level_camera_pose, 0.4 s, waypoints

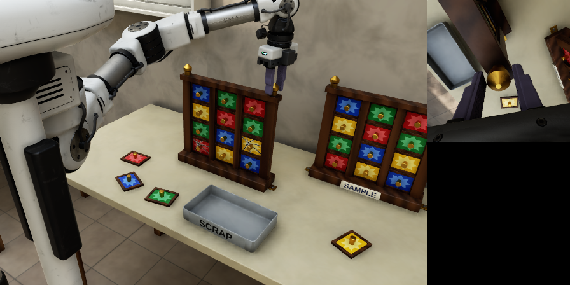R 177 364 973, 0 100 0, 75 0 66, 35. Base. Camera 697, 1 49 87, 100 -2 0
R544591493500600500575500566035 B500500500

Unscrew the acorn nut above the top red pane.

R544591493500600500600500503035
